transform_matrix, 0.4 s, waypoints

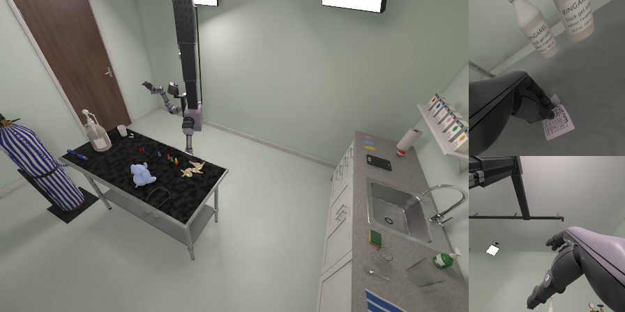R 485 -126 1253, -10 99 2, 26 1 97, 96, tips 15 -12 123, 26 105 124, 5 106 125, -16 106 122, -40 102 103. L 231 649 295, 0 0 -100, -16 -99 1, 0, tips 13 -38 126, 21 -50 125, 5 -49 126, -11 -47 122, -28 -49 110. Base. Camera -309 1959 2150, -8 -74 -67, -100 4 6
right matrix: -0.961 0.257 -0.105 0.485 -0.106 0.010 0.994 -0.126 0.256 0.966 0.018 1.253; gripper: 0.096; thumb: 0.015 -0.012 0.123; index: 0.026 0.105 0.124; middle: 0.005 0.106 0.125; ring: -0.016 0.106 0.122; little: -0.040 0.102 0.103
left matrix: 0.987 -0.161 -0.002 0.231 -0.161 -0.987 -0.005 0.649 -0.001 0.005 -1.000 0.295; gripper: 0.000; thumb: 0.013 -0.038 0.126; index: 0.021 -0.050 0.125; middle: 0.005 -0.049 0.126; ring: -0.011 -0.047 0.122; little: -0.028 -0.049 0.110
base: 0.000 0.000 0.000

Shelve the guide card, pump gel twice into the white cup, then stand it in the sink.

right matrix: -0.961 0.257 -0.105 0.485 -0.105 0.010 0.994 -0.127 0.256 0.966 0.017 1.253
left matrix: 0.988 -0.157 -0.001 0.228 -0.157 -0.988 0.003 0.646 -0.002 -0.003 -1.000 0.289; gripper: 0.038; thumb: 0.015 -0.019 0.124; index: 0.023 -0.076 0.124; middle: 0.005 -0.074 0.125; ring: -0.013 -0.075 0.123; little: -0.033 -0.071 0.110
